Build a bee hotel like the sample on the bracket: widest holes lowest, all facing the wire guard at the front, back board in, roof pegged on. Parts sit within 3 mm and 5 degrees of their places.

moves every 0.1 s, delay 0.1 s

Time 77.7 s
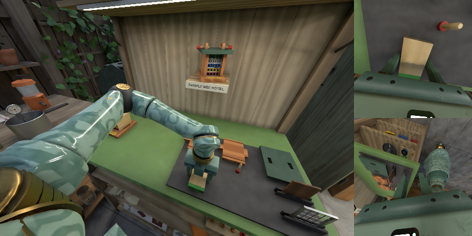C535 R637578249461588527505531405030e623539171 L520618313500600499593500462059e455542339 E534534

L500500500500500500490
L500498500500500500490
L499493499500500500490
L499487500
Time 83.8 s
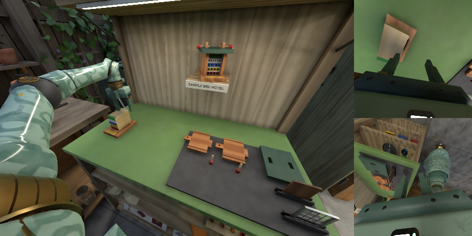C535 R637577248461588527505531405030e623539171 L430587393509599495598490485067e405534326 E534534

L560513481491473492500e505504503
L560513481491473492500
L561513480490473492500
L560513480488473492500
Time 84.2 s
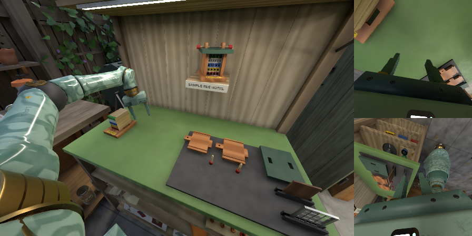C535 R637578249462588527506531405030e623539171 L456593385523597490595480526067e407536327 E534534

L560513481488474492500
L560513481487474493500
L560512480486475493500e519506510
L560512481485476494500e522506510
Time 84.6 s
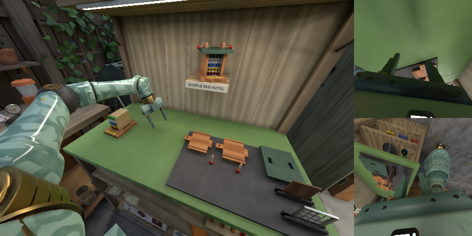C535 R637578249462588527505531405030e623539171 L481599376536592485575481563067e413540331 E534534

L558512482485476494500
L554511483485478495500
L544509486488483496500
L532508489491487497500
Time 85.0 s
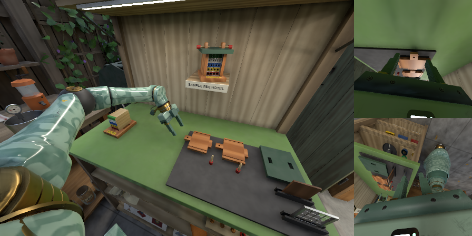C535 R637578249462588527506531405030e623539171 L505604368548585480548493587067e423543335 E534534

L517508494495492497500
L507509497498497498500
L501506499
L500502500
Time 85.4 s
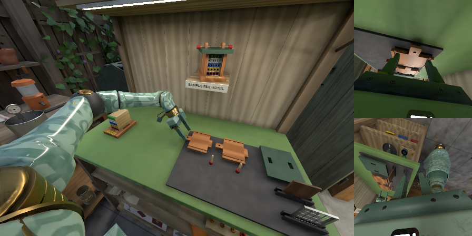C535 R637577249462588527506531405030e623539171 L514608365553582479537500593067e427546336 E534534

L500500500500500500500
hold
L500500500500500500479
L502503500
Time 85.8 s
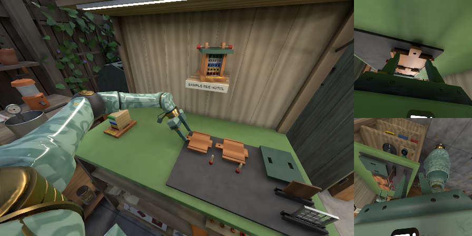C535 R637577249461588527505531405030e623539171 L514608365553582478537500593067e427547336 E534534

L503508500499501500500
L503512500
L501514500
L500513500
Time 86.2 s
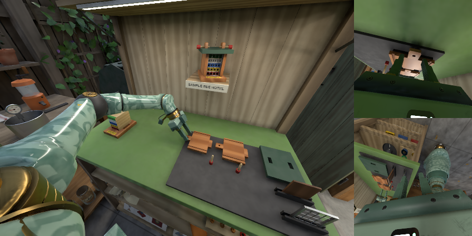C535 R637578249461588527505531405030e623539171 L515611365553582477538502593046e429549337 E534534

L499511499
L500506499
hold
hold
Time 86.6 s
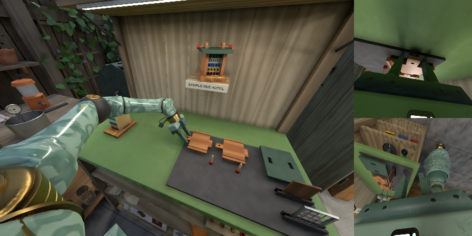C535 R637577249461588527505531405030e623539171 L515616365553581477538501593046e430551337 E534534

hold
L499500500500500500460
L499500500500500500460
L500499500500500500470
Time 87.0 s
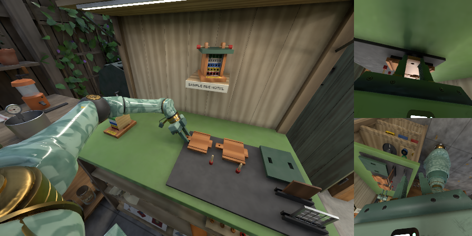C535 R637577249461588527505531405030e623539171 L515616365553581477538501593029e430551337 E534534

hold
L500495500
L500488499
L499483498
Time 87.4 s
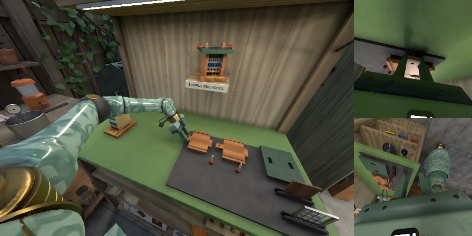C535 R637578248461588527505531405030e623539171 L515615365553582477538501593029e430550337 E534534

L498480495
L496477489
L493472481
L492473478
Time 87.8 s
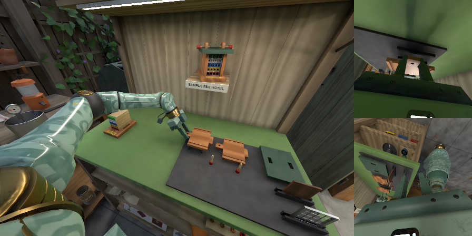C535 R637578248461588527505531405030e623539171 L514606362553582478538501593029e426547336 E534534

L493478482
L496487489
L499494495
hold
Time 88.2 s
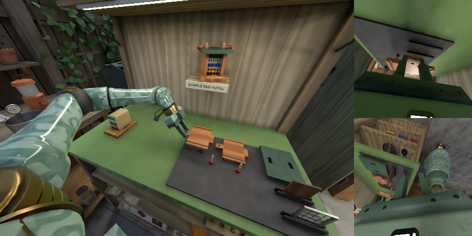C535 R637578249461588527505531405030e623539171 L512598356553582478538501593029e420543334 E534534

hold
B500501501
B503507508
B509518520
B514530534
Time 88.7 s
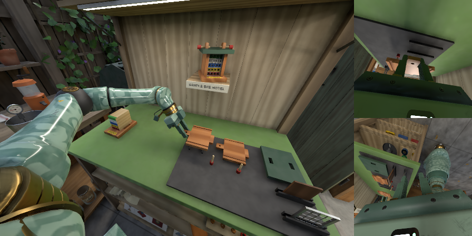C534 R637578249461588527505532405030e622539172 L511598356553582478538501593029e419543335 E534534

B516540544
B518544548
L498499499500500499500 B518544548
L500499499 B516539543
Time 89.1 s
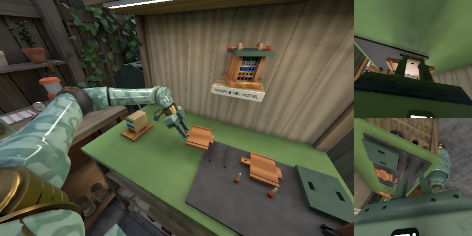C535 R637577248461588527506531405030e623539170 L512598356553582477538501593029e420543334 E534534

B513530533
B508517519
hold
hold
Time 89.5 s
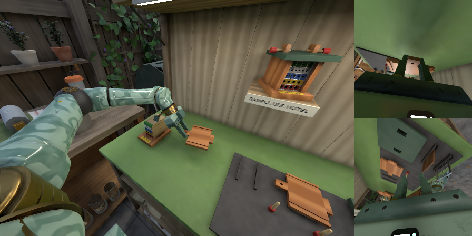C535 R637577248462589526506531405030e624539170 L512599356554581477538501593029e420543333 E534534

hold
hold
hold
hold
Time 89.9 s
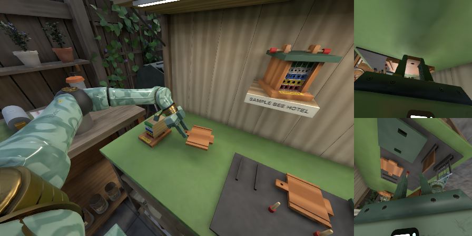C535 R637577248462588527505531405030e623539171 L512598356553582477538501593029e420543334 E534534

hold
L498498500502503499500
L497496501504507497500
L495491503507514495500
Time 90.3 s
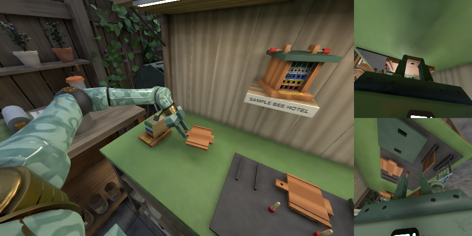C535 R637578249461588527505531405030e623539171 L511598356553582477539500592029e419543334 E534534

L492488504511520493500
L490485505514525491500
L489484505516528489500
L489483505517529488500
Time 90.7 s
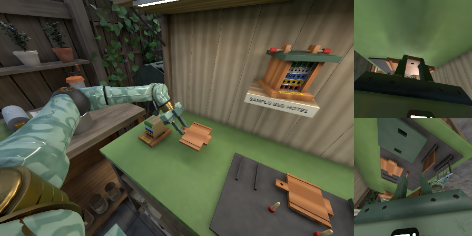C535 R637578249461588527505531405030e623539171 L508594358555580474562482576029e417543333 E534534

L489482506517530488500
L489482506518530487500
L489482506518529486500
L489483505518528486500
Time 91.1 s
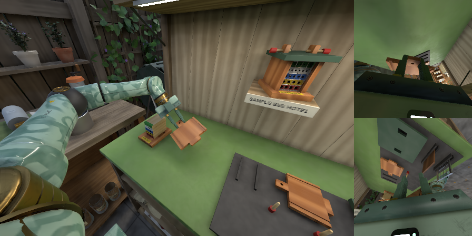C535 R637578249461588527505531405030e623539171 L504586360557576469581454536029e416542332 E534534

L489483505518528486500
L488483506519528486500
L489482506519528485500
L489482506519528485500
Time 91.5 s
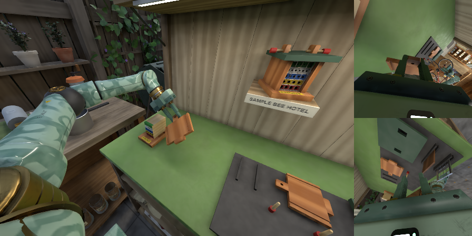C535 R637578249461588527505531405030e623539171 L499579363559573465574434487029e415542332 E534534

L489483505518527484500
L489483505519526484500
L488483505519526484500e502494501
L488482506519526483500e504492502
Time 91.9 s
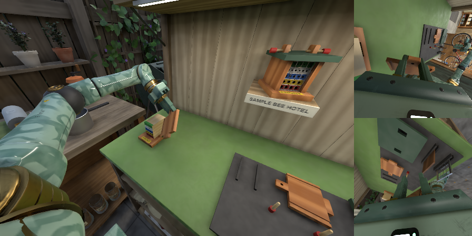C535 R637578249461588527505531405030e623539171 L494572366561569460543429444029e415541332 E534534

L489482506520526482500
L489483505520525482500
L489482505520525482500
L489482505520525482500
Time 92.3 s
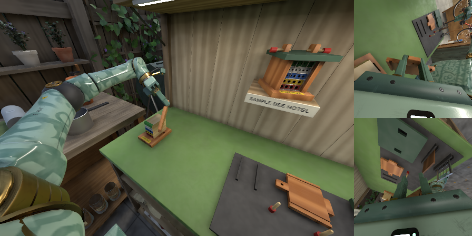C535 R637577248461588527505531405030e623539171 L489564368563564456499444417029e416538332 E534534

L489483506520524481500
L489486505519523481500
L490492505518521483500
L492505504515517486500
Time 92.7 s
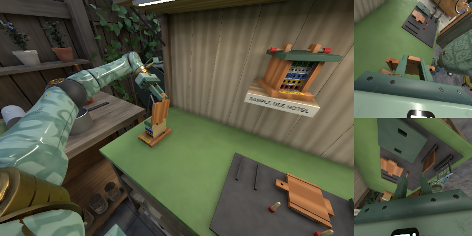C535 R637577248462588527505531405030e623539171 L485558371564559451457475413029e418536333 E534534

L494519502511512490500
L496531501506507494500
L498537501
L499540500
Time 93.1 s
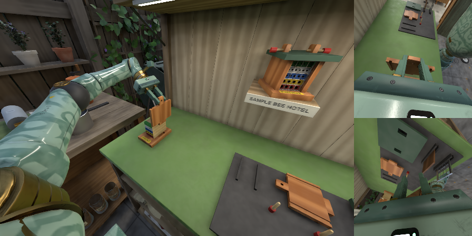C535 R637577248461588527505531405030e623539171 L482564372564557449439498421029e419539334 E534534

L499538500501500500500
L499529500
L500519500
L500509499
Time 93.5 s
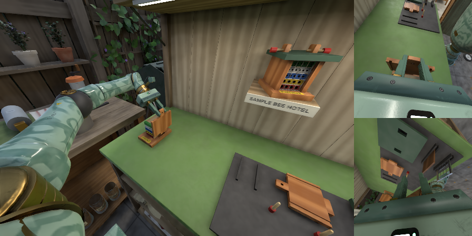C535 R637577248461588527505531405030e623539171 L482580372564557449438499421029e419545334 E534534

hold
hold
hold
hold
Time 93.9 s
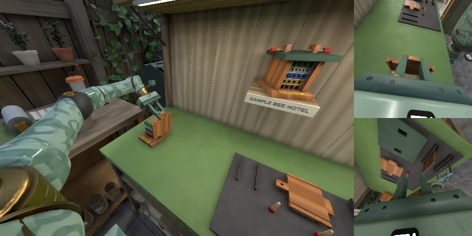C535 R637577248462588527505531405030e623539171 L482582372564557449439499421029e419546334 E534534

L496500502
L492502504
L492503504
L494504503501501501500
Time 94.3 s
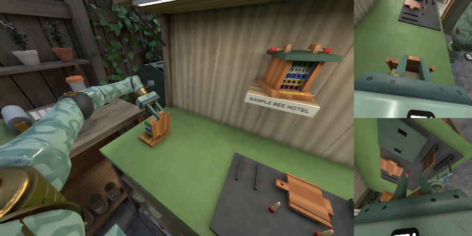C535 R637577248461588527505531405030e623539171 L480583374565557449439499421029e419547334 E534534

L496502501
hold
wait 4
L499500500
hold
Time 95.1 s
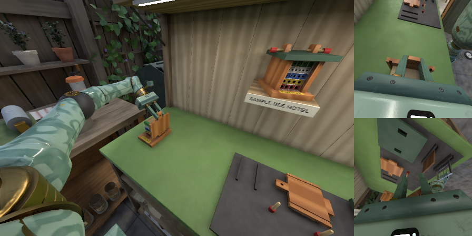C535 R637577248461588527505531405030e623539171 L479584374564558449438499422029e420547334 E534534

hold
hold
L500502500
L500505500
L500507500
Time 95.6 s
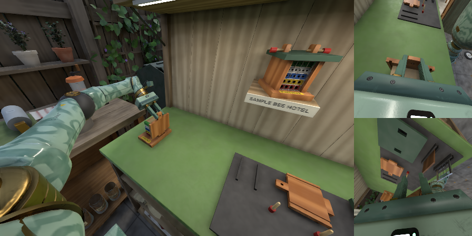C535 R637577248461588527505531405030e623539171 L479585374564558449438499422029e420547334 E534534

L499508500
L499508500
L500507500
hold
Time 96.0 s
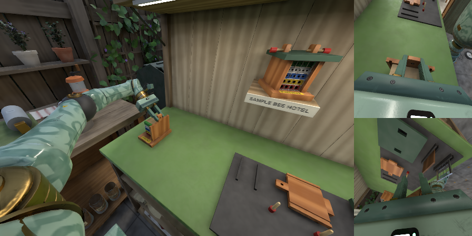C535 R637577248461588527505531405030e623539171 L479588374564558449438499422029e421548334 E534534

hold
L500501500500499500516
hold
L499501500500500500500
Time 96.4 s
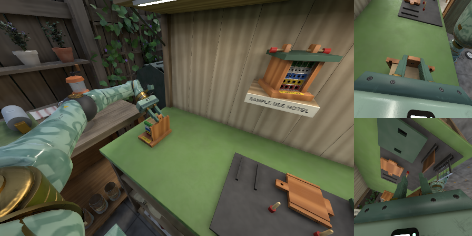C535 R637577248461588527505531405030e623539171 L479589374564558449438499421029e421549334 E534534

hold
hold
hold
L500499499
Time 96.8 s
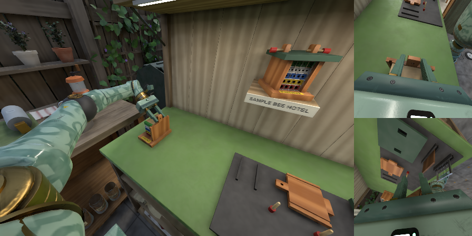C535 R637577248461588527505531405030e623539171 L479589375564557449438499421045e421549334 E534534

L500493499
L500485500
L500473499
L502465498499499501500
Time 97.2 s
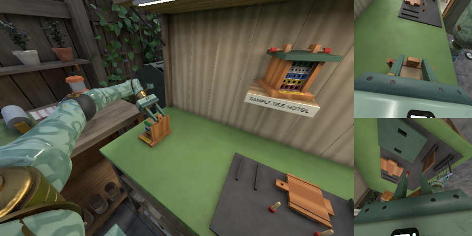C535 R637577248461588527505531405030e623539171 L479586374564558449438499421045e420548334 E534534

L509468494495496503500e497485498
L518478489491492507500
L529493482486487511500
L537504477482483514500
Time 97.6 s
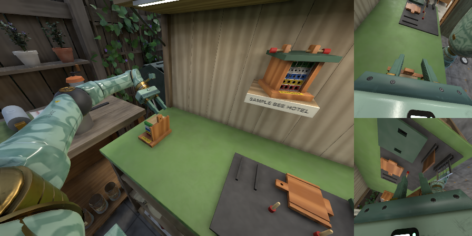C535 R637577249462588527505531405030e623539171 L483575372564558449443490418045e419543334 E534534

L543510473479480516500
L546512471477478517500
L547513470477477517500
L547513471477477518500
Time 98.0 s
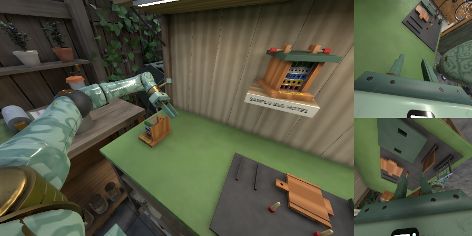C535 R637577249461588527505531405030e623539171 L500578361563559450474456414045e418545334 E534534

L547514471476477518500e516502506
L548514471477478517500
L548513470477478517500
L547513470477477517500
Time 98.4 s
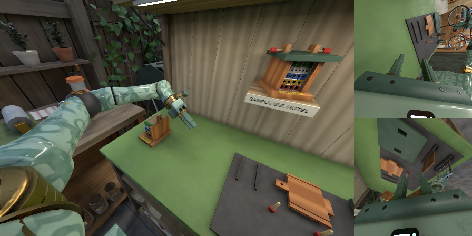C535 R637577248462588527506531405030e623539171 L520584349563560451516428433045e425546336 E534534

L547513470477477518500
L547514470477477518500
L548513471478477517500
L547514471478477517500
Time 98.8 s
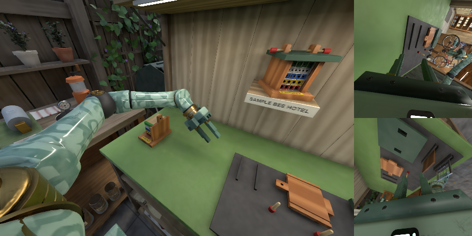C535 R637577248462588527506531405030e623539171 L540589336563560451553421471045e438548338 E534534

L547513471477477517500e542497501
L547513471477476517500
L548513471478476517500
L548513471478477517500
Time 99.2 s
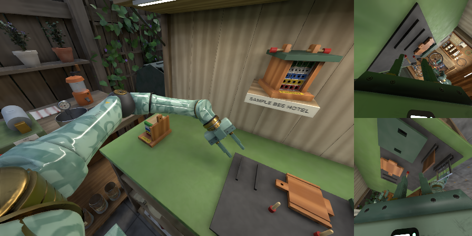C535 R637577248462588527506531405030e623539171 L560595323563561452575436517045e455547339 E534534

L548513472478477516500
L548513473478476516500
L546513475478477516500
L543511478480479515500
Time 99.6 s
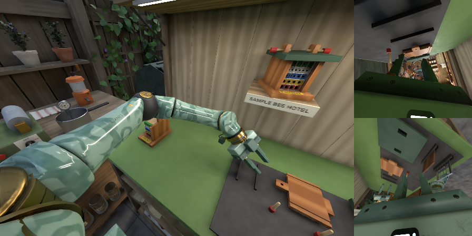C535 R637577248462588527506531405030e623539171 L580600311563562453574469559045e476547334 E534534

L535510483485483511500
L525507488489488508500
L514508494494493504500
L506510497498497502500
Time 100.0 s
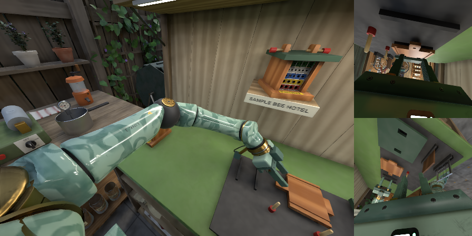C535 R637577248462588527505531405030e622539171 L595605304563562454560499580045e491549326 E534534

L501507499
hold
hold
hold
hold
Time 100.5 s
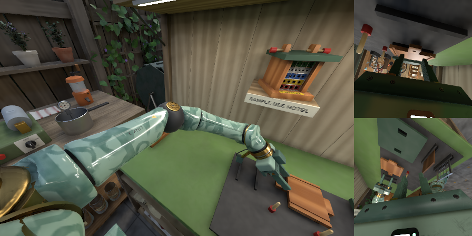C535 R637577248461588527505531405030e623539171 L597608303563563454558501581045e493550324 E534534

hold
L500499501
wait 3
L499504498
L498509497
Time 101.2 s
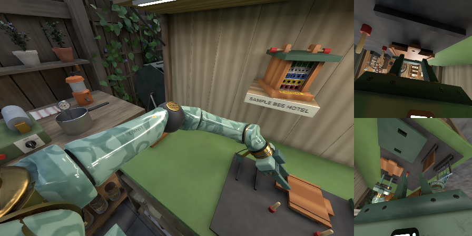C535 R637577248461588527505531405030e623539171 L597607303563563454558501581045e493551324 E534534

L498513497
L499514498
L500513499
L500511500
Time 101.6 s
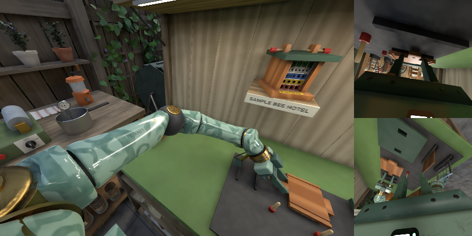C535 R637577248461588527505531405030e623539171 L596612302563563454558501581045e493554324 E534534

L499507500
hold
hold
hold
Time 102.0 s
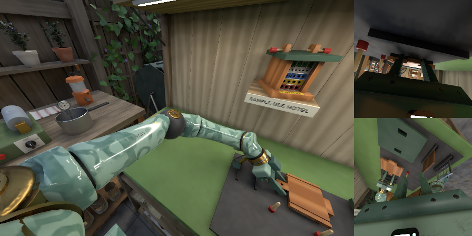C535 R637577248461588527505531405030e623539171 L596616302563563454558501581045e494556323 E534534

L500499500500499500460
L500499500500499500460
L499499500500500500460
L499499500500500500490
L500496500500500499490
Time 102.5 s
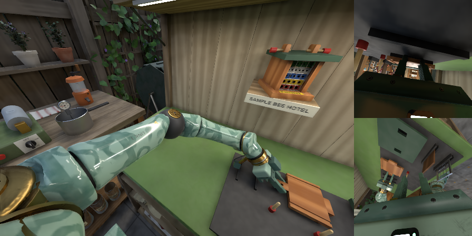C535 R637577248461588527505531405030e623539171 L596616302563563454558501582029e494556323 E534534

L500490500500500499490
L499479500
L497469499
L489466499500500501500
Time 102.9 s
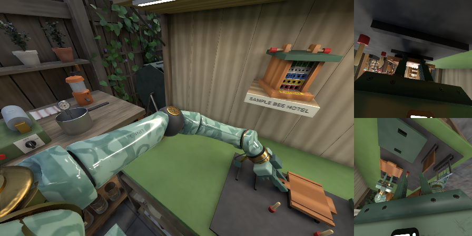C535 R637577248461588527505531405030e622539171 L596611302564562455557501582029e493553324 E534534

L478471500501501501500
L466477503501501502500
L454480507502501503500
L447481512503500505500
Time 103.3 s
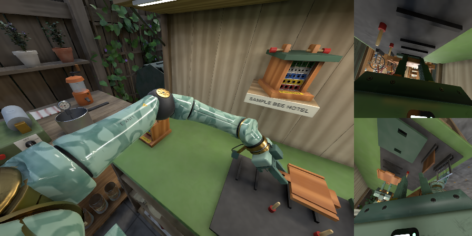C535 R637577248461588527505531405030e622539171 L588599303563564456557500582029e485541330 E534534

L444481517504500506500
L444480520504501507500
L445480524505501508500
L447479527506501509500
